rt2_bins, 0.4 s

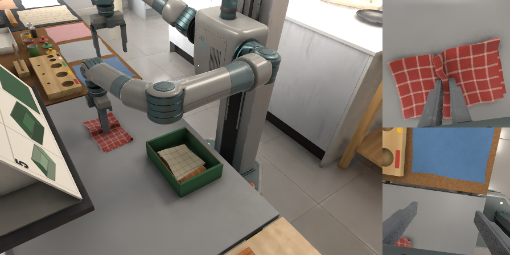R 424 -323 963, -1 0 -100, -100 0 1, 110. L 590 -36 797, 0 1 -100, 3 100 1, 13. Base. Camera 826 875 1549, -45 -63 -64, -83 55 4

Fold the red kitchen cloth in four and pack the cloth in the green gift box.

0 128 128 128 128 128 128 35 128 128 128 128 128 128 243 128 128 128
